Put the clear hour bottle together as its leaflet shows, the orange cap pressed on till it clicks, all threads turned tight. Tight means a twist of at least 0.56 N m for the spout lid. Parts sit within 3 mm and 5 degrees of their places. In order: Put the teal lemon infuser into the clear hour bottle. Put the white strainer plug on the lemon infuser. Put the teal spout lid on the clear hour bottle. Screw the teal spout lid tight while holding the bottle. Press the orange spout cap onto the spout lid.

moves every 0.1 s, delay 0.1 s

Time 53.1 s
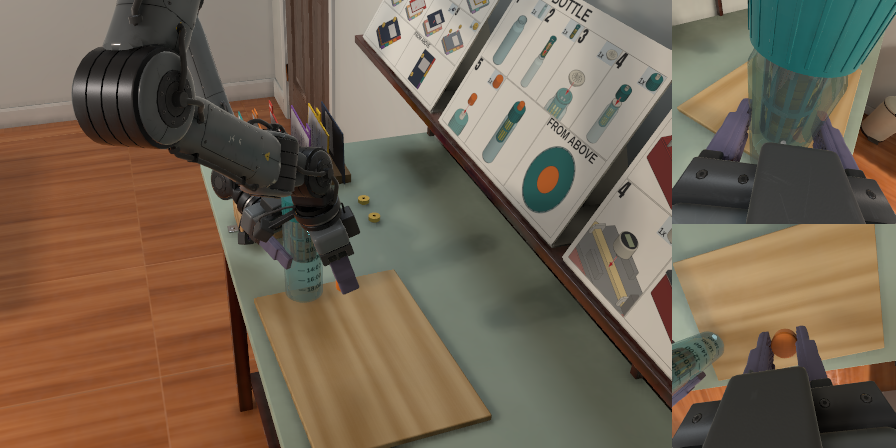C533 R498683502528595512537500407028e448578430 L483703538565531430427500432068e422606609

R480465551500470500500
R479466550500470500500
R479468549501471500500
R479477549501472500500
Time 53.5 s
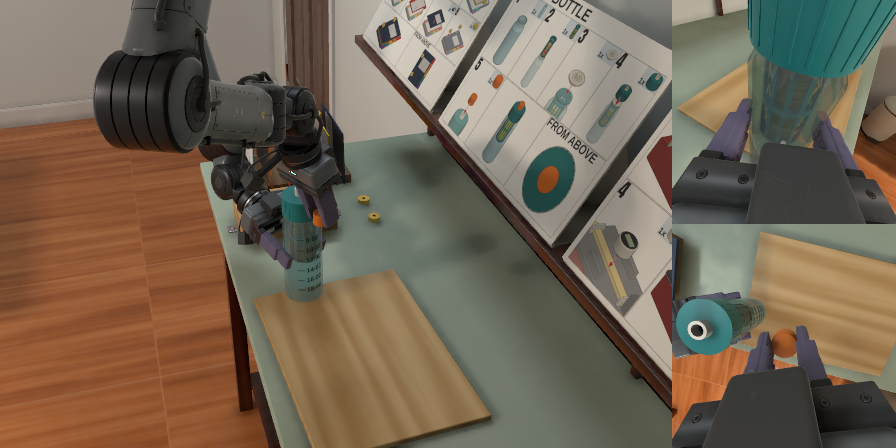C533 R489667524520595523575500434028e453582433 L483703538565531430427500432068e422606609

R481490546500473500500
R487504531500479501500
R493512514500487501500
R497510504500494500500
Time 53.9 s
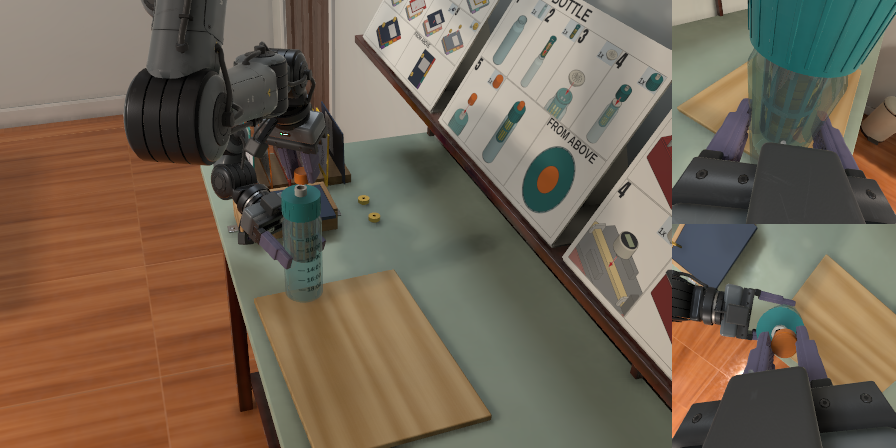C533 R482665541511595528593500464028e455589441 L483703538565531430427500432068e422606609

R499503501500498500500
hold
R500500500
R500501500
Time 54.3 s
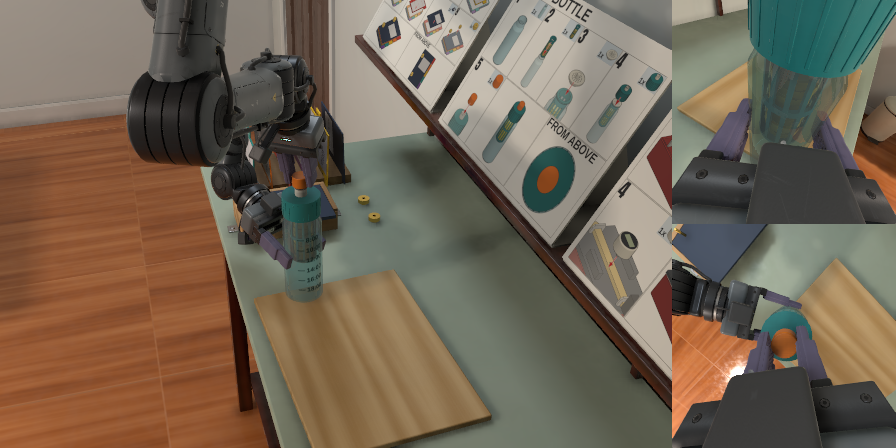C533 R481666542509595529595500468028e455589441 L483703538565531430427500432068e422606609

R500503499
R500504498
R500505499
R500506500
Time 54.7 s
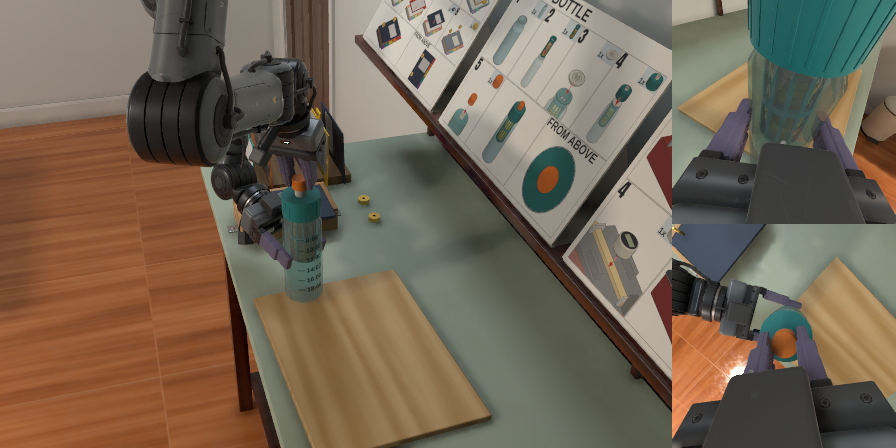C533 R481668541510595529595500468028e456589441 L483703538565531430427500432068e422606609

R500508500
R500509500
R500508500
R500508499
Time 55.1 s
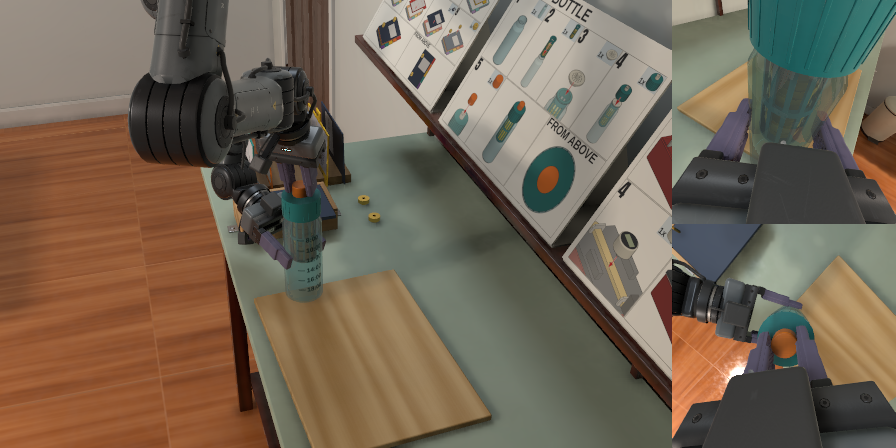C533 R481671541510595529595500468028e456590442 L483703538565531430427500432068e422606609

hold
hold
R500502499
R500498499
R500497499
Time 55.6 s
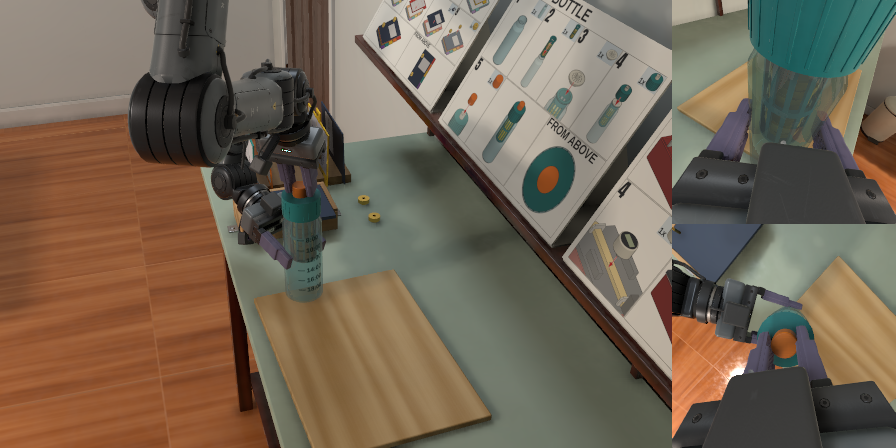C533 R481671541510595529595500468028e456590442 L483703538565531430427500432068e421606609

R500497500
hold
hold
R500500500 L500499501
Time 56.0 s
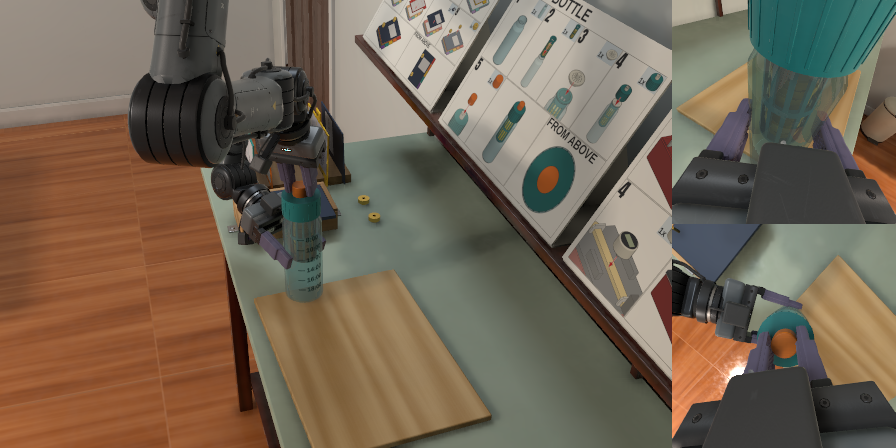C533 R481671541510595529595500468028e456590442 L483703538565531430427500432068e421606609

hold
hold
hold
R500500499500500500527 L500499499500500500526
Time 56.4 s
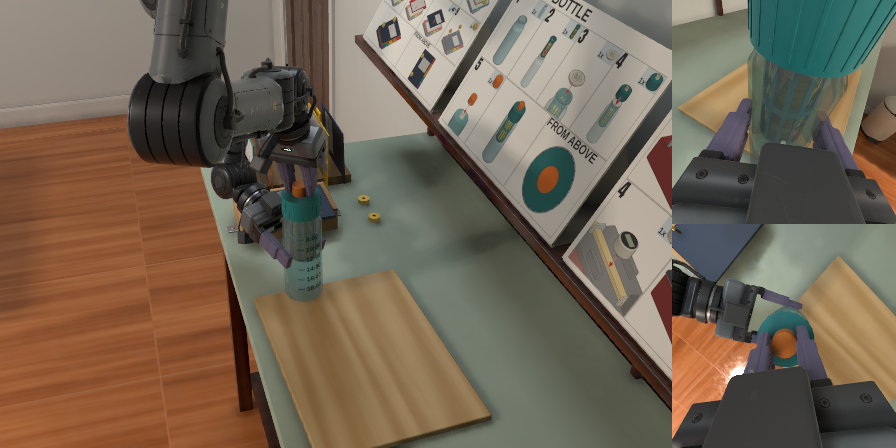C533 R481671541510595529595500468028e456590442 L483703538565531430427500432068e421606609

hold
hold
hold
hold
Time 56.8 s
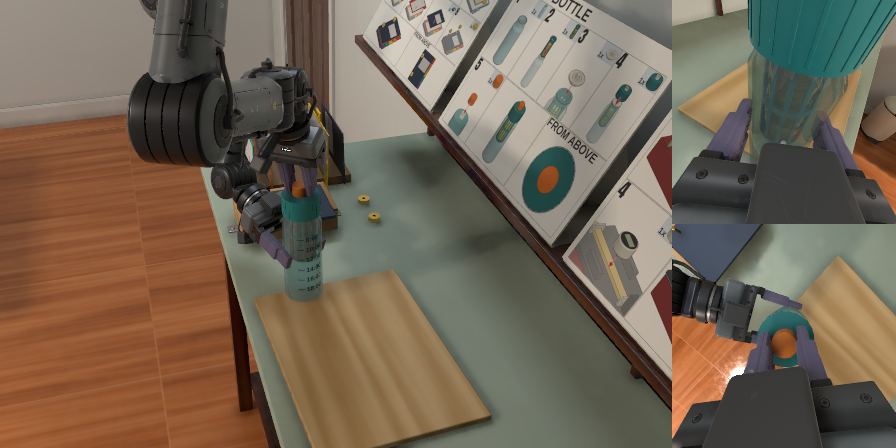C533 R481671541509595529595500468032e455590442 L483703538565531430427500432074e421606609

hold
hold
hold
L500500501
R500489499 L495499506
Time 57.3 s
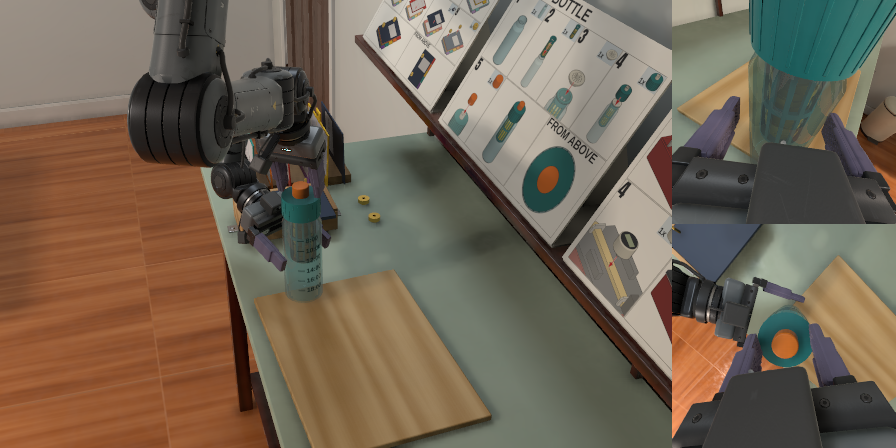C533 R481671541510595529595500468055e455590442 L483703538565531430427500432094e421606609

R499477497 L489498512
R495467488 L481497519
R492461478 L476495524
R492466476 L474493527
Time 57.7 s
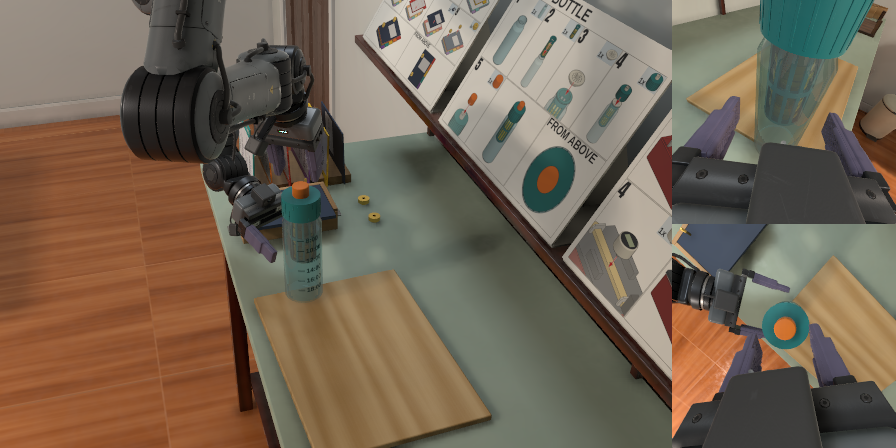C533 R480657536510595529595500468055e455583434 L475701546564532430427500432094e412604617

R493476482 L474492527
R497488491 L474488529
R499497497 L474484528
R499500500 L479485523
